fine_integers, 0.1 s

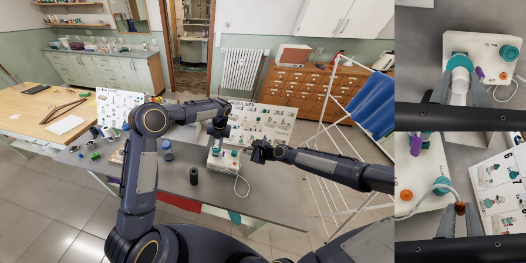R 562 -129 138, 54 49 -69, 83 -16 53, 14. L 541 33 176, 0 -2 -100, -2 -100 2, 28. Base. Head 14 43. Camera 54 20 708, 71 18 -68, 25 -97 0
56189,-12895,13789,20249,20099,12267,1395,54135,3318,17579,31171,-389,69,2818,0,0,0,2490,7512

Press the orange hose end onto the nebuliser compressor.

53084,-10885,13942,24549,17744,14026,0,54106,3313,17476,31140,-396,22,19,7,-1,-2,2484,7512
